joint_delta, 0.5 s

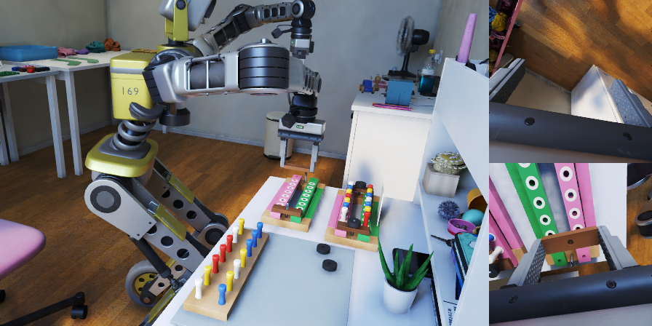R joints 109 48 -112 119 -82 78 -2, 380 -177 95, 0 -1 -100, -94 35 0, 67. L joints 129 45 -107 100 118 -97 52, 416 208 272, 0 0 -100, 0 100 0, 110. Torso joints 228. Base. Camera 199 -1128 448, 4 94 -35, 100 -2 5

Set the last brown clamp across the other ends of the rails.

R462365527382514488518490 B500500500
